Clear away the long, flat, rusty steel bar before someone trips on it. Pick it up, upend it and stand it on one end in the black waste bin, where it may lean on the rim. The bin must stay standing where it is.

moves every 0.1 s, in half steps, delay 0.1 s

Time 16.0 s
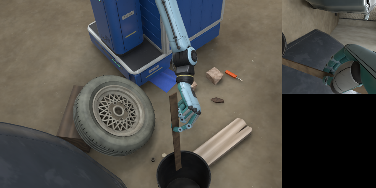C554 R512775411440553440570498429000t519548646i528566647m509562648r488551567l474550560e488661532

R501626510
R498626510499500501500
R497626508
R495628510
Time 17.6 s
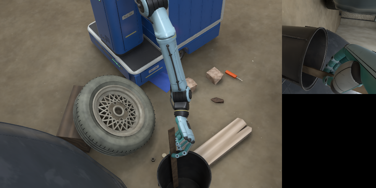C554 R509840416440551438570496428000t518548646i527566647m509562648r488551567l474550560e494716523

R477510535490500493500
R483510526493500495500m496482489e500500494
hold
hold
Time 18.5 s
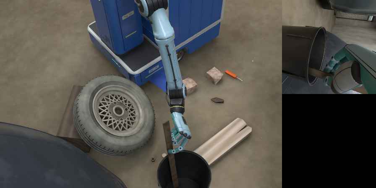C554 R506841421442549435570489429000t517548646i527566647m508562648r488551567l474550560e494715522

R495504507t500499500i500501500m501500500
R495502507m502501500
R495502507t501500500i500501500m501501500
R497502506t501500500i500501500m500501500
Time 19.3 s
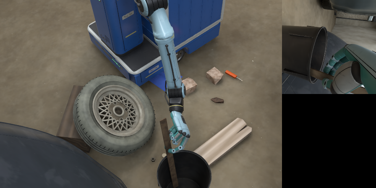C554 R506842423442549436570490429014t518539647i527573648m508570648r488551568l474549562e494715522

R541468536t500485501i501515501m500514501r501496505l501497504
R549456544t500489500i500513500m500512500r500497505l501498504
R557440553t500492500i500512500m500511500r500498504
R559424560t500491500i500512500m500511500
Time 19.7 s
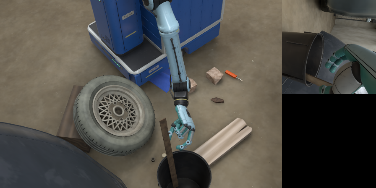C554 R514835430442549435570490429052t518521647i528594649m508589649r488547576l475546568e501707526

R558412563t500490500i500512500m500511500r500500502l500500502
R558408566t500491500m500509500
R557408562i500504500r500501502l500501501
R553414557i500499500l501501501
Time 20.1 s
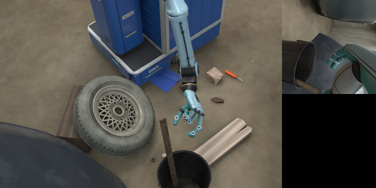C554 R524820441442549435570489429075t518510648i528605649m508601649r488547578l474546570e508691533

R542428548
R533446538i500497500
R518468522
Ri500498500
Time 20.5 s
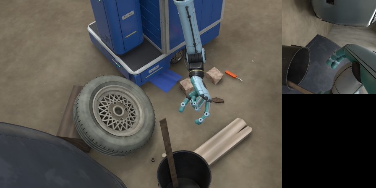C554 R530810448442549435570489429075t518509648i528603649m508602649r488548579l475546571e512681539

hold
hold
hold
hold
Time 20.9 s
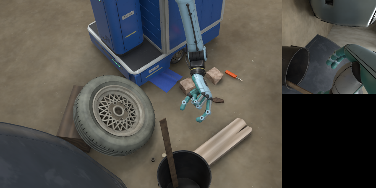C554 R530809448442549436570490429074t518509648i528602649m508602649r488548579l475546571e513681539

hold
hold
hold
hold
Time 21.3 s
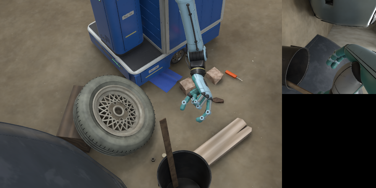C554 R530809448442549436570490429074t518509648i528602649m508602649r488548579l475546571e513681539

done
